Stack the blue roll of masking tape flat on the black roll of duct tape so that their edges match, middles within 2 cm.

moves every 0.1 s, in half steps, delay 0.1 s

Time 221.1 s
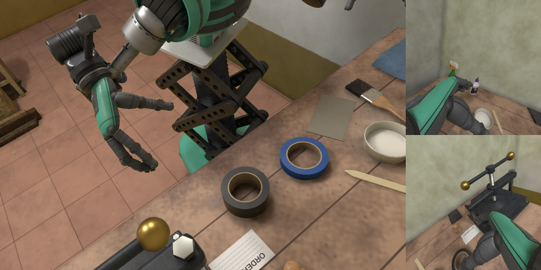C550 R462600336579561493476520405096t515488623i521606624m504606625r487607622l472604602e403631412 L581599414485558420405515529096t515512623i521394624m504394625r487393622l472396602e576639515

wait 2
Ri501500500r500489501l500498501
Ri502500500m501500500r500458494l502476507
Rm502500500r502437467l506446496
Rm502500500r503449447l507439468
Ri501500500r502476456l504462454
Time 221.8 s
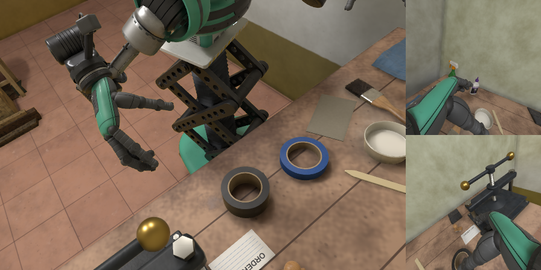C550 R462600336579561493476520405096t515488623i523605624m505606625r488563614l474578609e403631412 L581599414485558420405515529096t515512623i521394624m504394625r487393622l472396602e576639515

Rr501496479l502488463
Rl500500483
Ri500498501r500501495l501500494
R512504500500498500500t500506501i500491501m500494500
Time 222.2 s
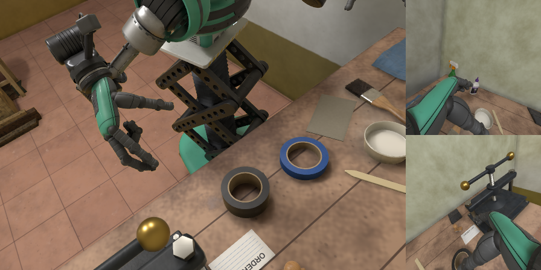C550 R462600336579561493476520405096t515488623i524605624m506606625r490539570l479539562e403631412 L581599414485558420405515529096t515512623i521394624m504394625r487393622l472396602e576639515

R529508501498494501500t500511501i500486501m500488500
R548516501497492502500t500511501i500488500m500488500r500500499
R563524503497490502500t500513500i500490499m500488500
R579534505495486503500t500513500i500489500m500488500
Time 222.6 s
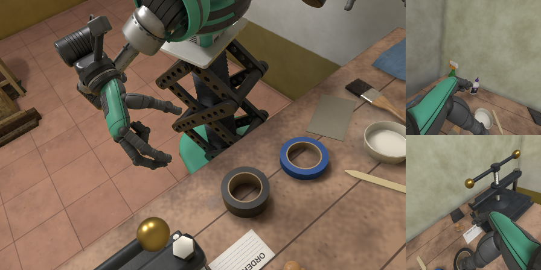C550 R467602336578562495479518404082t515498624i524592626m506596625r490540566l479539559e403631411 L581599414485558420405515529096t515512623i521394624m504394625r487393622l472396602e576639515

R590542507495482503500t500513500i500488500m500488500
R594548510495482503500t500513500i500487500m500488500
R592552511494482501500t500511500i500490500m500488500
R589556515492482503500t500509500i500495500m500495500e500494488
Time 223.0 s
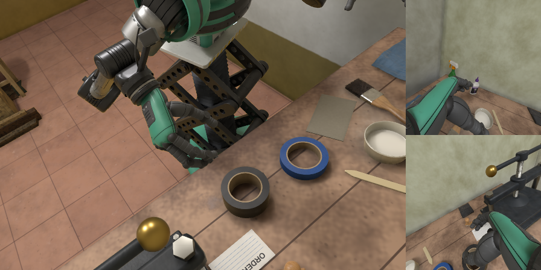C550 R485611338577564502490515402052t515513624i524578625m506581625r490540566l479539559e404632408 L581599414485558420405515529096t515512623i521394624m504394625r487393622l472396602e576639515

R588558516493482504500t500502500i500498500m500495500e499488479
R584562518493482504500t500502500i500499500m500497500e501488476
R582568517495482503500t500502500i500497500
R580572518495482503500t501510498i500494499m500495498r500500497l500501498
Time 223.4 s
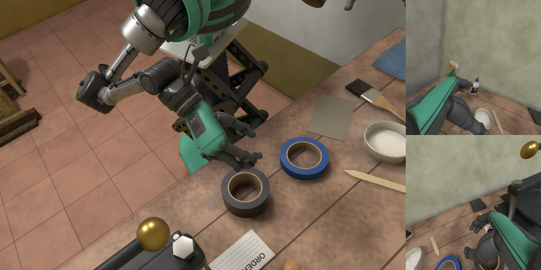C550 R506625342574566510505509401038t515520624i523572625m506573625r490540566l479539559e405629403 L581599414485558420405515529096t515512623i521394624m504394625r487393622l472396602e577639515

R576572519493482504500t500503500i500499500m500498500r500500499l500501500
R572576521493482504500t500499500i500502500m500501500r500500501l500500501
R569580520492482503500
R560576517494484501500r500500501e523494465
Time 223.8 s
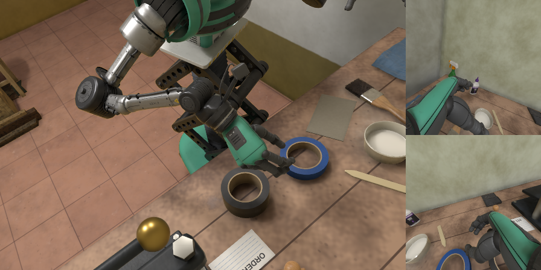C550 R521638346571568516517506402031t515524624i524570625m506571625r490540565l479539559e407629397 L581599414485558420405515529096t515512623i521394624m504394625r487393622l472396602e577639515

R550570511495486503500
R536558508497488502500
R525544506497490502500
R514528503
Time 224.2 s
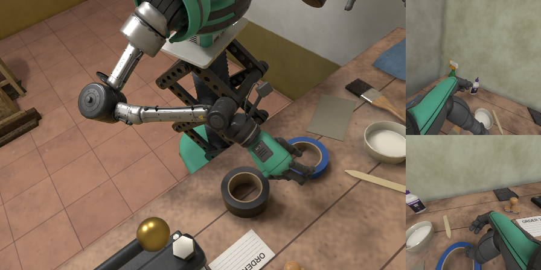C550 R532653349568570521527503404035t515522624i524572625m506572625r490540566l479539560e411628391 L581599413485558420405515529096t515512623i521394624m504394625r487393622l472396602e576639515

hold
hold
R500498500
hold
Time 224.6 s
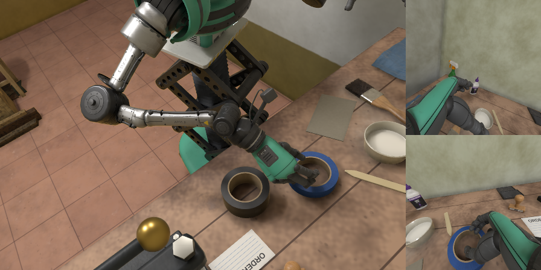C550 R534657349567571522529502404035t515522624i524572625m506572625r490540566l479539560e413629390 L581599414485558420405515529096t515512623i521394624m504394625r487393622l472396602e576639515

R501500497
R505500485
R509502469
R512504455
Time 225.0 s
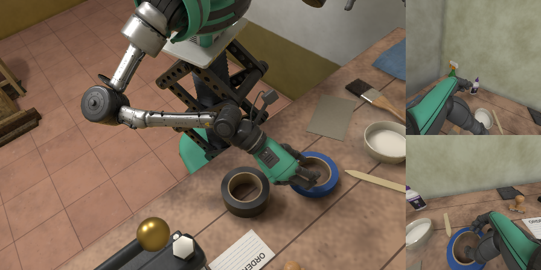C550 R534657347567570522529502404035t515522624i524572625m506572625r490540566l479539560e413629389 L581599414485558420405515529096t515512623i521394624m504394625r487393622l472396602e576639515

R513504449501500497500
R513504457
R509502469e512488478
R504500483e506490487
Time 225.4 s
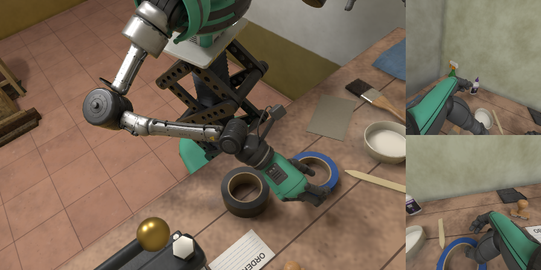C550 R537658338568570523530502405035t515522624i524572625m506572625r490540566l479539560e417626383 L581599413485558420405515529096t515512623i521394624m504394625r487393622l472396602e576639515

hold
hold
hold
R506508506
R511518507
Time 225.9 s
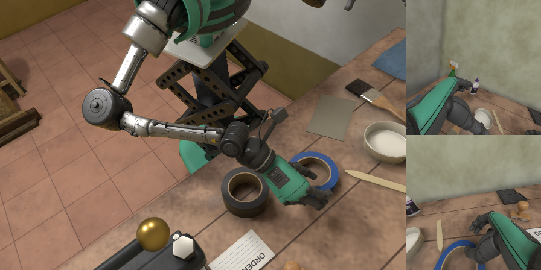C550 R538658336568570523530502404035t515522624i524572625m506572625r490540566l479539560e418626381 L581599414485558420405515529096t515512623i521394624m504394625r487393622l472396602e576639515

R514530508
R513536506
R509536504
R504530502t500502500i500498500m500498500
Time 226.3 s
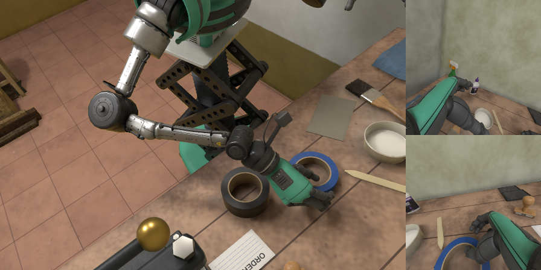C550 R541664338568570523530502404035t515522624i524572625m506572625r490540566l479539560e421630382 L581599414485558420405515529096t515512623i521394624m504394625r487393622l472396602e576639515

R502522503t500503500i500499500m500499500
R500514500t501510498i500496499m500496499r500500498l500500498
R498510501t500501500i500499500m500500501r500500499l501500500
Rt500507499i500496500m500497500r500500499l500500499
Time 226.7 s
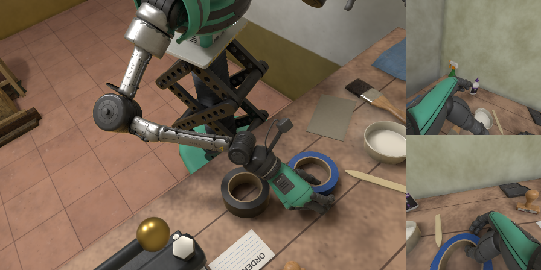C550 R541668338569569522529501404030t515526624i524570625m506571624r490540566l479539559e422631383 L581599414485558420405515529096t515512623i521394624m504394625r487393622l472396602e576639515

R499508503501498502500t501512497i499493499m499493499r500500497l500500498
Rt501515496i499492498m499492498l501500497
Rt501513496i499493498m499490498r500500497l501501497
Rt501511496i499493498m499492498r500500497l501501497
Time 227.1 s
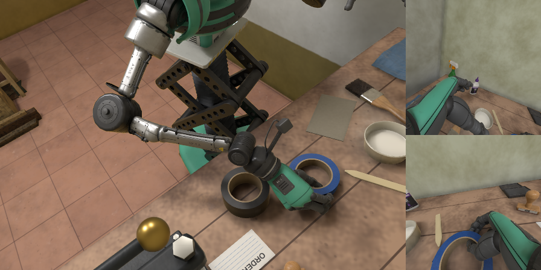C550 R541668338569569522530501405014t516536622i523564624m507566623r490540563l479539557e421631383 L581599414485558420405515529096t515512623i521394624m504394625r487393622l472396602e576639515

Rt501510497
Rt501511496i499492498r500500497l500500498
Rm499493498r500501497l500500498
Rt501512496i499491498m499492498l500500498
Rr500501498l500501498
hold
R498506501
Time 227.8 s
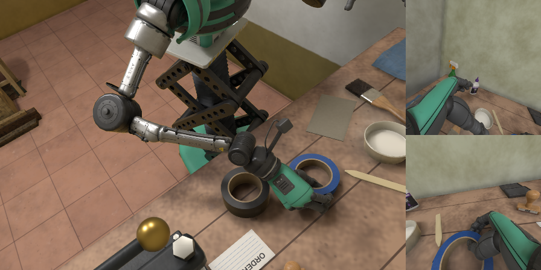C550 R541668338569569522530501405013t516536622i523563625m506565624r490541557l479540552e421631383 L581599414485558420405515529096t515512623i521394624m504394625r487393622l472396602e576639515

R498496501t501514495r499501499l500501499
R498484501
R498464501
R494450499t501508498i500495499m500496500r500501499e490474488
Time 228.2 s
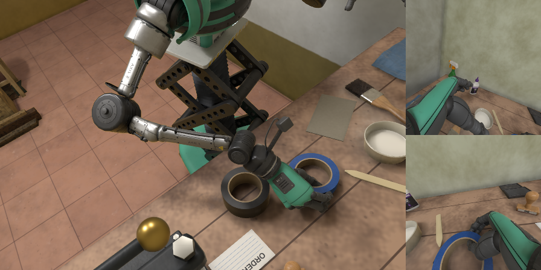C550 R541666338568570523530502405013t515536622i523562624m506564624r490542556l478542551e421630383 L581599413485558420405515529096t515512623i521394624m504394625r487393622l472396602e576639515

R489438497t502509498e484466486
R483436496t503512497i500495499m500495499e482466490
R481446496t504515494i500494498m500493497r500501500e483474496
R483460496t504517494i499493498m500492497e488484500
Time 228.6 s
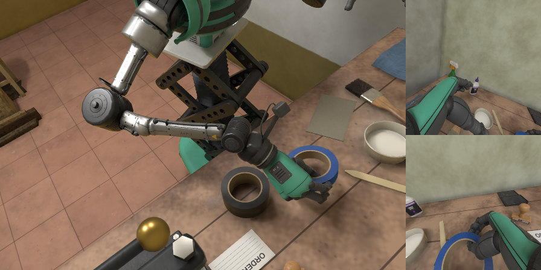C550 R537652337568570523530502405013t514535623i523562625m506564625r490543556l478542551e417623380 L581599414485558420405515529096t515512623i521394624m504394625r487393622l472396602e576639515

R489478497e489490502
Rt504518493i499491497m499491497
hold
hold
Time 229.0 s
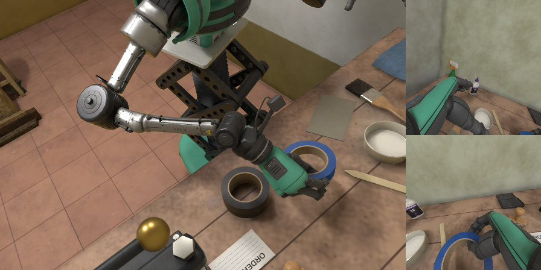C550 R536650337568570523530502405013t515535623i524561625m506564625r490543556l478542551e416622381 L581599414485558420405515529096t515512623i521394624m504394625r487393622l472396602e576639515

R481494496503508501500
R460490492506514501500
R441490492507514503500
R430490490507514503500
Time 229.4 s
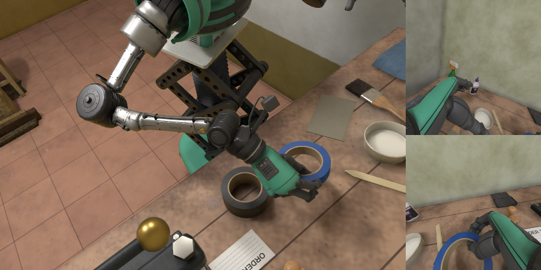C550 R529648335569570520523505403012t515535623i524561625m506564625r490543556l478542551e412624386 L581599413485558420405515529096t515512623i521394624m504394625r487393622l472396602e576639515

R416492487507514503500
R408496485507514503500
R407500483505514504500
R412506484505514504500
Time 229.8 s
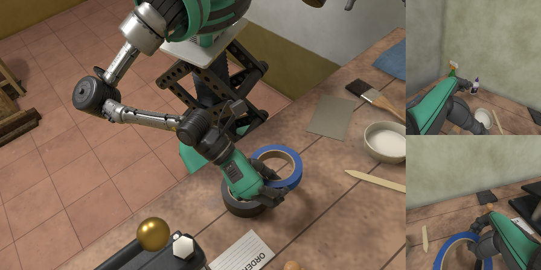C550 R510648332569571515512509401012t515535623i524561625m506564625r490543556l478542551e405627399 L581599414485558420405515529096t515512623i521394624m504394625r487393622l472396602e576639515

R423514487507516503500
R439520489507514503500t505518493e483500537
R461524494504508502500e489498524
R477528498e493498516
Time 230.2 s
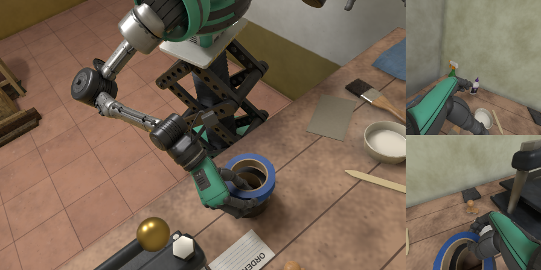C550 R497651329569571512503513401012t515535623i524561625m506564625r490543556l478542551e402627406 L581599414485558420405515529096t515512623i521394624m504394625r487393622l472396602e576639515

R490522499
R497514499
R500506500
hold
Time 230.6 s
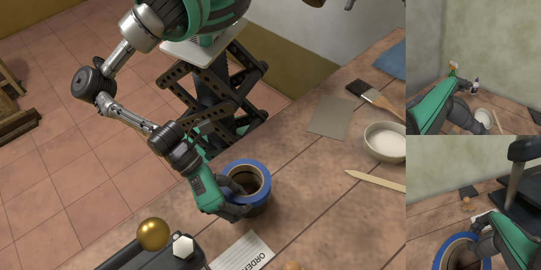C550 R496655329569571511503513401012t516535623i524561625m506563625r490543556l478542551e401627408 L581599414485558420405515529096t515512623i521394624m504394625r487393622l472396602e576639515

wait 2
R497502499
R496506500t503514495i498493498m500494498
R497504499t501505498i499498499m500498499
Rt500499500i500501500m500501500
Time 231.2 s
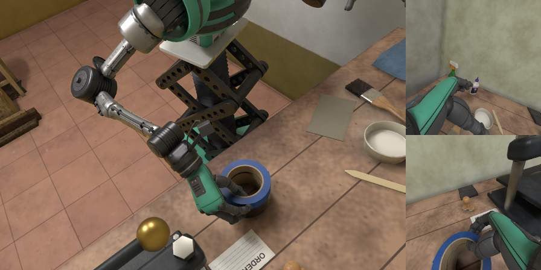C550 R495656329569571511503513401013t516535623i524561625m506563625r490543556l478542551e401628409 L581599414485558420405515529096t515512623i521394624m504394625r487393622l472396602e576639515

Rt500499500
Rt500499500i501502500m500502500
Rt500499500
R498498501t500498500i500503500m500503500
R498486501t500490500i500509500m500508500r500498503l500499503
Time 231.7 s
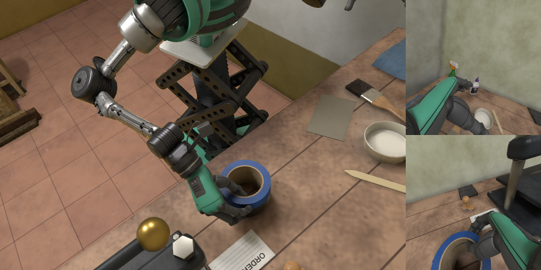C550 R495656329569571511503513401018t516532623i524564625m506566625r490543556l478542551e401628409 L581599414485558420405515529096t515512623i521394624m504394625r487393622l472396602e576639515

R497472499t499484501i500514501m500513501r500499503
R496458498t499483501i500515501m500514501r500498506l501498506
R492448498m500509500r500500504l500499504
R481436496t500494500r500499503l500500503
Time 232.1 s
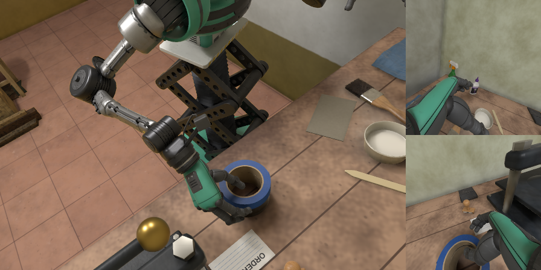C550 R494650329569571511503513401048t515516624i524579626m506580626r490541561l478540555e401627408 L581599414485558420405515529096t515512623i521394624m504394625r487393622l472396602e576639515

R471428495r500500502l500500502
R468432494r500500502
R468442494t500499500r500500502
R471456495r500500502l501500501
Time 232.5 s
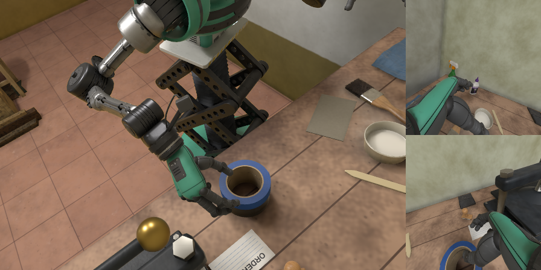C550 R488636328569572511503513401054t515513624i524581626m507582625r490541564l478540558e400625408 L581599414485558420405515529096t515512623i521394624m504394625r487393622l472396602e576639515

R476466496e496492500
R486482497r500499501e496492500
Rr500499501l500499501
R500500500
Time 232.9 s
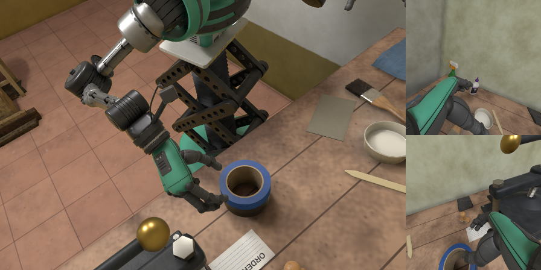C550 R484630327569572511503513401055t515512624i524581626m507582625r490540566l479539559e399623408 L581599414485558420405515529096t515512623i521394624m504394625r487393622l472396602e576639516

hold
hold
hold
hold
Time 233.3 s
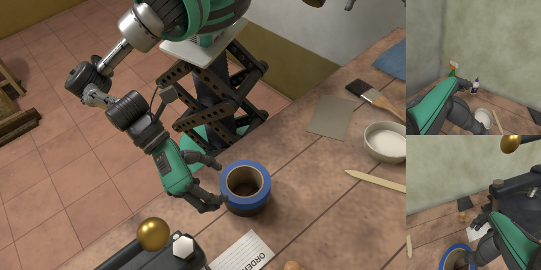C550 R484630327569572512503513401055t515512624i524581626m507582625r490540566l478539560e399623408 L581599414485558420405515529096t515512623i521394624m504394625r487393622l472396602e576639516

hold
hold
hold
hold
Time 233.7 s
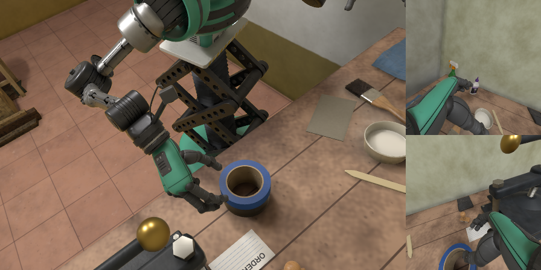C550 R484630327569572512503513401055t515512624i524581626m507582625r490540566l478539560e399623408 L581599414485558420405515529096t515512623i521394624m504394625r487393622l472396602e576639516

done
